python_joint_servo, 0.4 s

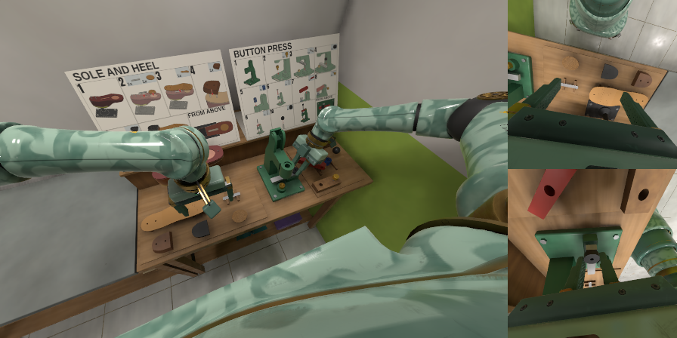R joints 81 64 -104 94 125 -66 -65, 426 -310 76, -8 40 -91, -98 -20 -1, 27. L joints 97 17 -103 116 113 -93 127, 347 20 182, 0 -1 -100, 0 100 -1, 110. Torso joints 354. Base. Camera 127 -26 601, 55 -21 -81, -35 -94 0
right.servo_j([1.407, 1.111, -1.820, 1.635, 2.190, -1.143, -1.129])
right.gripper.move(0.027)
left.servo_j([1.695, 0.290, -1.802, 2.023, 1.966, -1.619, 2.224])
left.gripper.move(0.110)
torso.move(0.354)
base.move(0.000, 0.000, 0.000)

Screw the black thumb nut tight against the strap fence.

right.servo_j([1.439, 1.248, -1.929, 1.908, 1.603, -0.742, -0.094])
right.gripper.move(0.018)
left.servo_j([1.694, 0.288, -1.803, 2.019, 1.965, -1.619, 2.222])
